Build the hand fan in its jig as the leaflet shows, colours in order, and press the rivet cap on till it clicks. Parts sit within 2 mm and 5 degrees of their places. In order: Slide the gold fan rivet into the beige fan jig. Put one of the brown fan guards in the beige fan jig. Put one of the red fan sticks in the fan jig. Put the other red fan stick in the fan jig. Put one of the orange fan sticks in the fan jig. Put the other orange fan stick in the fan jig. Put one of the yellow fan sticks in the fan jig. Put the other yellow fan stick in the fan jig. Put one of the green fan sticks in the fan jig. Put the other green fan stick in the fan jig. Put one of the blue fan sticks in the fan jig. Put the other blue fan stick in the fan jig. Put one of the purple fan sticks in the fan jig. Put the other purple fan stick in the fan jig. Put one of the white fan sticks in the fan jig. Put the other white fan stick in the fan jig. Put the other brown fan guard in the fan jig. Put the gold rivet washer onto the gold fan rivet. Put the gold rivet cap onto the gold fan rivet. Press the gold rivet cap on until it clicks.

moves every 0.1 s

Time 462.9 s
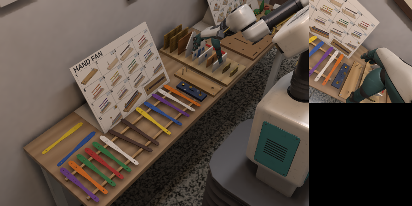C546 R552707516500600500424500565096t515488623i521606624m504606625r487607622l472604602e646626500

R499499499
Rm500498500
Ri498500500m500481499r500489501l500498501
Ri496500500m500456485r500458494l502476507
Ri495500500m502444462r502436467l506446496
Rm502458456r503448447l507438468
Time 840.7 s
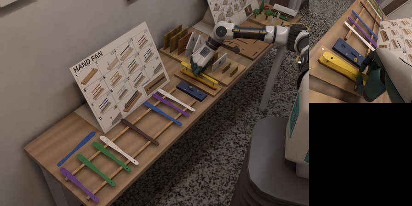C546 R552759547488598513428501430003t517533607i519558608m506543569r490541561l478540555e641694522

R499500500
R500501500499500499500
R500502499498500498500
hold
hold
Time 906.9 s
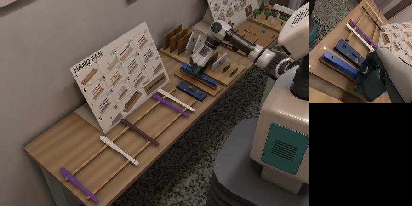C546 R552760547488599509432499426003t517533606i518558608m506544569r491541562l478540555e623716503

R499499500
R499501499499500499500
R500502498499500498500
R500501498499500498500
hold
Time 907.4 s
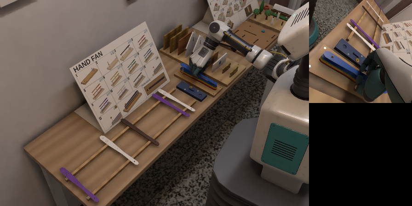C546 R552761547491599507432499426003t517533606i518558608m506544569r491541562l478540555e620717503

hold
hold
R501503499499501499500
R501507500498501497500
R500508499498500497500
R500506498498499498500
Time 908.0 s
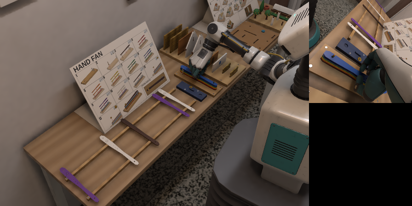C546 R552764547494600505432499427003t517533606i518558608m506544569r491541562l478540555e617718502

hold
R500499498500500499500
hold
R500498499
hold
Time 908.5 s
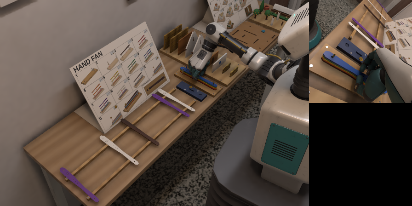C546 R552765547495600504432499427003t517533606i518558608m506544569r491541562l478540555e616718502

hold
R501497499t500501500
Ri500499500
R501497499t500499500i500501500
R500497498t500497500i500504500
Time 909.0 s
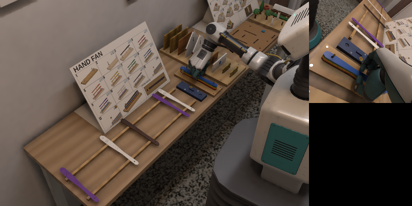C546 R552765547495600504432499427003t517533607i518558608m506544569r491541562l478540555e616718502

R500495498t500495501i499505500
R500493499t500497500i499505500m500500502r500500502l500500501
R500490499l500500502
R500489499t500501499m500500502
R500489498m500500502r500500502l500500502
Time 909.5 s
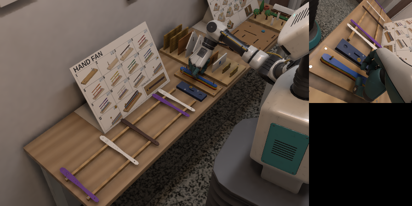C546 R552762547495600504432499427010t517529607i518564608m506544570r491541563l478540557e616717503

R500489498m500500502
R501487499m500500502r500500502
R501485499m500500502l501499502
hold
R500495498l500499501
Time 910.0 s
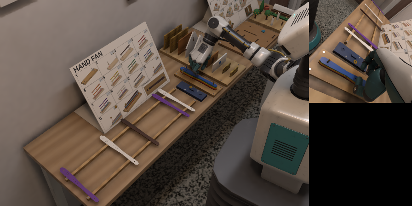C546 R552756547495600504432499427009t517530606i517565608m506544573r491541566l479539559e618715504

Rm500500501
hold
Rl501500500
B500501505
B501502514
B501504524
B501505534
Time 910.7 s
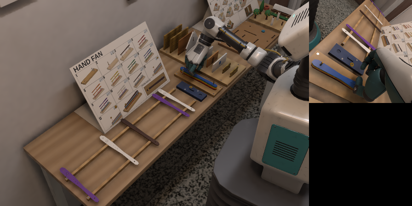C546 R546756545495600503435499424009t517530606i517565608m506544574r491541566l479539560e613715504

B501506543
B502508551
B502509559
B502510565
B502511571
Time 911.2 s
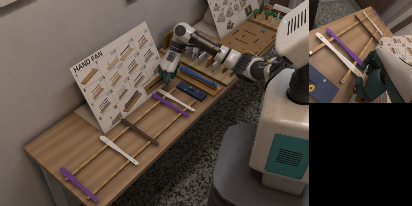C546 R515756529494600502451499413009t517530606i517565608m506544574r491541566l479539560e589715503

B503511575
B503512580
B503512582
B502513583
B502512580
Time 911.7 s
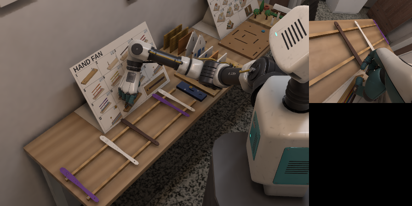C546 R475756496494600501479499402009t517530606i517565608m506544574r491541566l479539560e554715492

B502512579
B503512577
B503511573
B502510567
B502509560
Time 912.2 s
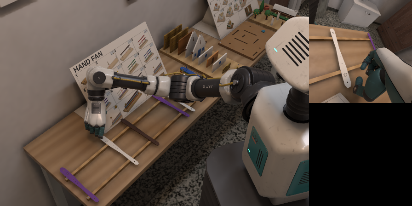C546 R448756455494600499506499400009t517530606i517565608m506544574r491541566l479539560e525715473

B502508554
B501507545
B501505536
B501504527
B501502517
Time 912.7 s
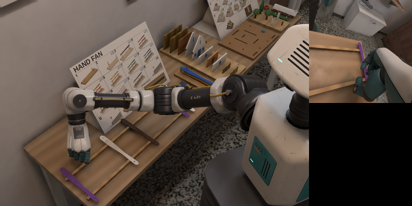C546 R439756429494600498522499402009t517530606i517565608m506544574r491541566l479539560e511715459

hold
hold
hold
hold
hold
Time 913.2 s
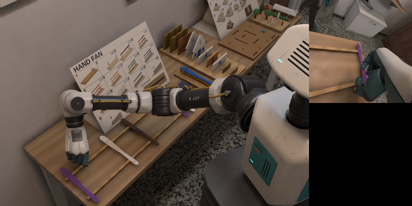C546 R438756427494600498523499403009t517530606i517565608m506544574r491541566l479539560e510715458

hold
R500502494500513499500
R499507487501526498500
R499513479501532498500
R497516473500533499500
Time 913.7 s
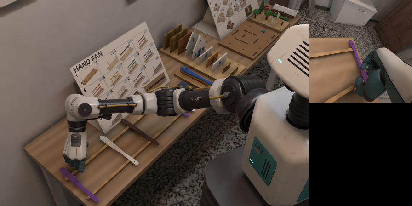C546 R437760423496600501493500400009t517530606i517565608m506544574r491541566l479539560e516718460

R496518470500532499500
R496517471500532498500
R497514476500533498500
R499509484499531499500
R500504492499520500500
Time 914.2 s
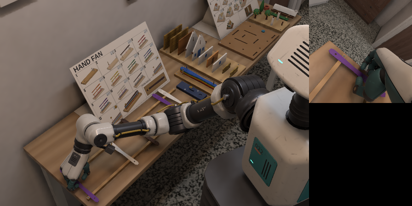C546 R435768410500600501440501420009t517530606i517565608m506544574r491541566l479539560e524731450

R501500497500508500500
hold
hold
R501503499
R501507499500500500500
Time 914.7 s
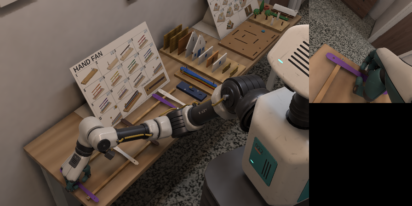C546 R435769409501600501434501425009t517530606i517565608m506544574r491541566l479539560e525732449

R501506499
hold
hold
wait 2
Rt500505500i501495500
hold
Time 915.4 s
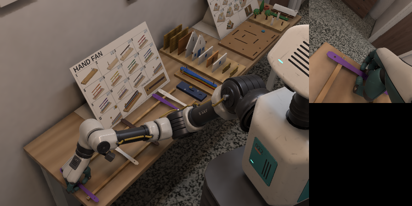C546 R435771409501600501434501425006t517532606i518562608m506544574r491541566l479539560e526733448

Ri501495500
Ri500495500
Ri500495500
Rt500497500i500499499
Rt500498499i500499498m500500498r499500499l500500499
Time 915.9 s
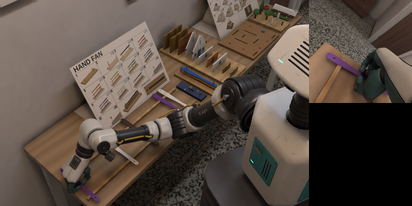C546 R435771409501600501434501425003t517533606i518558608m506544574r491541566l479539560e526733448

Rt500502499i500498499m500500497r499500498l500500498
Rt500502499r500500497
Rm500500498l500500498
Ri500498499
R501495499m500500499
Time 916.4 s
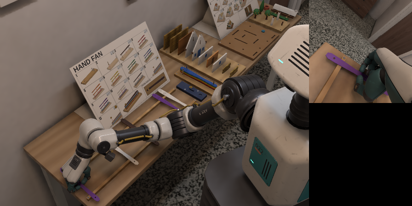C546 R435771409501600501434501425002t517534606i518557608m506544571r490541563l479539557e526733448

R501491499m500500499
R500484499
R501481500
R501480500
R501480499
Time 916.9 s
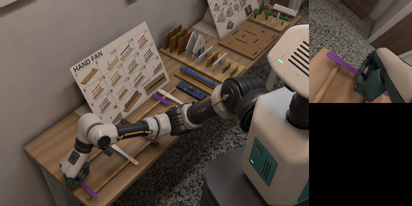C546 R435763409501600501434501425002t517534606i518557608m506544570r490541563l479539557e524731450

R501473499
R501466499
R501457500
R501450499
R501445499
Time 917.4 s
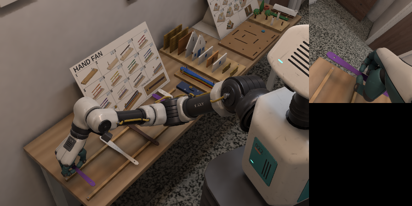C546 R435743409500600501434501425002t517534606i518557608m506544570r490541563l479539557e519724455

R501447499
R501456499
R501468499
R501482499
R501492500
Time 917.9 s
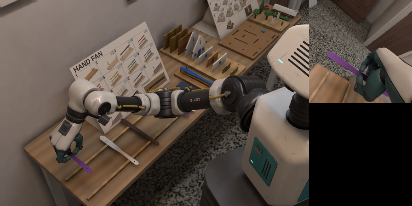C546 R435726409501600501434501425002t517534606i518558608m506544570r490541563l479539557e512717458

hold
hold
hold
B499499495
B496497486
B493494475
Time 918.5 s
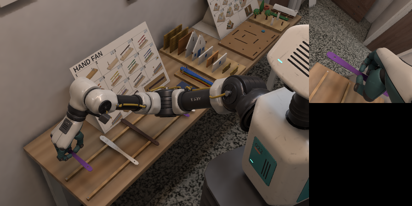C546 R435726411501600501434501425002t517534606i518558608m506544570r490541563l479539557e514717460

R503498501 B491491465
B488489455
B486488447
B484487439
B482485432
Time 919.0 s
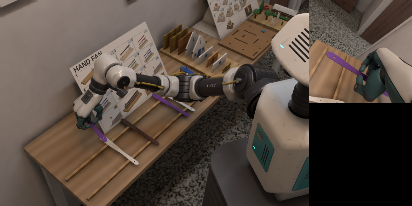C546 R449726446501600501421501439002t517534606i518558608m506544570r490541563l479539557e534717479

B480484428
B479483424
B479482421
B478482418
B478482419
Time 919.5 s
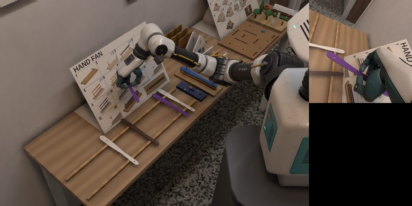C546 R481726494501600500407501463002t517534606i518558608m506544570r490541563l479539557e572717502

B478483420
B479483422
B480484426
B481485431
B483486437
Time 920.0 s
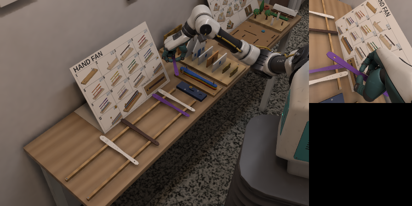C546 R525726530501600500400501491002t517534606i518558608m506544570r490541563l479539557e614717512

B486488446
B488489454
B491491464
B493494474
B496497484
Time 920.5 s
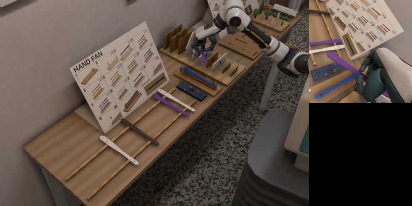C546 R552726544501600500400501506002t517534606i518558608m506544570r490541563l479539557e639717513

hold
hold
hold
hold
hold
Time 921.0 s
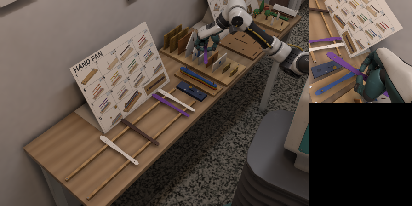C546 R555726546501600500400501507002t517534606i518558608m506544570r490541563l479539557e640717513

hold
hold
hold
R499504498501490500500
R499511498503480501500
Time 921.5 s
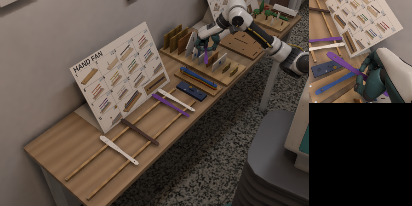C546 R555727545501600500400501503002t517534606i518558608m506544570r490541563l479539557e640717513

R498519499503475501500
R497525498503474501500
R496532497503475502500
R495537497503475502500
R496535498503475502500
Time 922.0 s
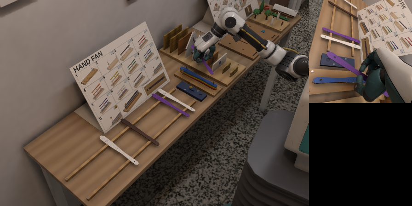C546 R554740545498600505407500463002t517534606i518558608m506544570r490541563l479539557e635720510

R496529499503474502500
R498521499502474502500
R499513498502476502500
R500505498502485502500
hold
